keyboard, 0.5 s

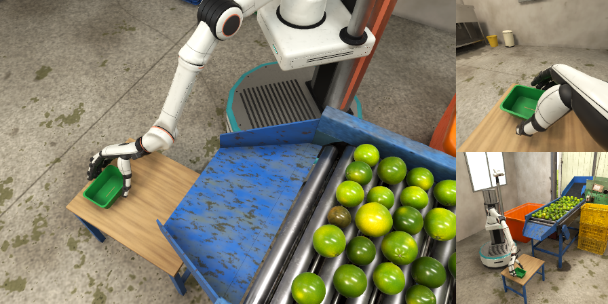R -425 1087 585, -34 78 -52, -89 -9 45, 120, tips 21 -4 177, 30 137 178, 6 137 178, -18 138 173, -39 139 150. Camera 1139, 0 83 55, 100 0 0

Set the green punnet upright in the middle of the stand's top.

> a1 f2 s2 x17 thumb 0 8 0 index 0 -10 0 middle 0 -9 0 ring 0 -10 0 little 0 -5 2
